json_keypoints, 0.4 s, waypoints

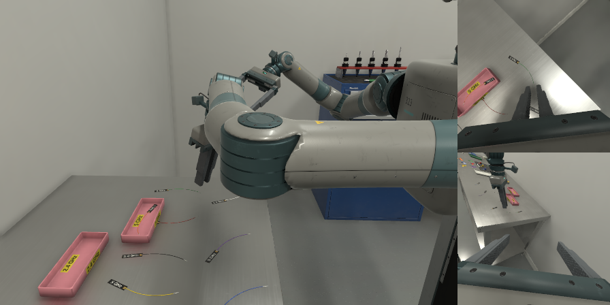R 529 -458 180, 67 56 -49, 72 -65 25, 128. L 623 -91 47, 25 -16 -95, -56 -83 -1, 16. Camera 528 682 425, 3 -93 -36, -100 -3 0
{"right": {"points": [449.0, -525.5, 238.7, 475.9, -410.5, 161.7, 582.7, -506.1, 198.4]}, "left": {"points": [592.8, -72.1, 161.9, 612.8, -106.2, 47.1, 633.3, -76.2, 47.5]}}

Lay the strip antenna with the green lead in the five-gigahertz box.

{"right": {"points": [449.3, -525.9, 238.2, 476.2, -410.9, 161.2, 583.1, -506.5, 198.1]}, "left": {"points": [636.9, -101.6, 132.9, 626.9, -116.4, 12.8, 646.4, -85.7, 12.9]}}
